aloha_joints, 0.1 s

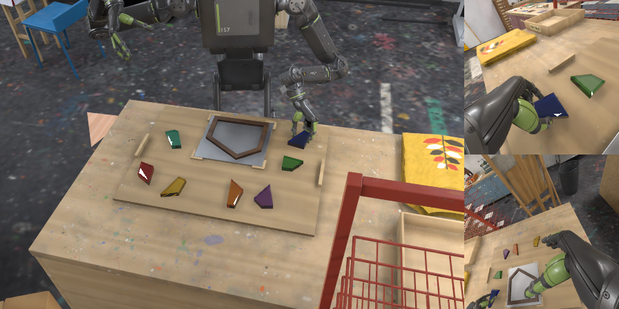R joints 30 76 21 124 -83 93 -82, 375 -305 409, 26 78 -57, 79 -51 -34, 96, tips 15 -12 123, 21 106 124, 4 106 125, -13 107 122, -28 104 102. L joints 10 34 -32 128 -6 -99 103, 431 231 37, 35 -21 -91, -51 -86 0, 26, tips 15 -18 124, 15 -74 125, 6 -44 66, -10 -40 59, -21 -40 53. Torso joints 453. Base. Camera 1580 54 1111, -70 -5 -71, -3 100 -4
[0.173, 0.589, -0.550, 2.232, -0.100, -1.736, 1.792, 0.27, 0.015, -0.018, 0.124, 0.015, -0.074, 0.125, 0.006, -0.044, 0.066, -0.010, -0.040, 0.059, -0.021, -0.040, 0.053, 0.529, 1.322, 0.367, 2.166, -1.442, 1.617, -1.429, 1.00, 0.015, -0.012, 0.123, 0.021, 0.106, 0.124, 0.004, 0.106, 0.125, -0.013, 0.107, 0.122, -0.028, 0.104, 0.102, 0.453, 0.000, 0.000, 0.000]

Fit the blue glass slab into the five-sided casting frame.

[0.203, 0.607, -0.522, 2.283, -0.038, -1.766, 1.735, 0.12, 0.016, -0.036, 0.121, 0.017, -0.058, 0.121, 0.006, -0.044, 0.064, -0.010, -0.041, 0.057, -0.021, -0.041, 0.052, 0.528, 1.321, 0.368, 2.167, -1.442, 1.618, -1.429, 1.00, 0.015, -0.012, 0.123, 0.021, 0.106, 0.124, 0.004, 0.106, 0.125, -0.013, 0.107, 0.122, -0.028, 0.104, 0.102, 0.453, 0.000, 0.000, 0.000]
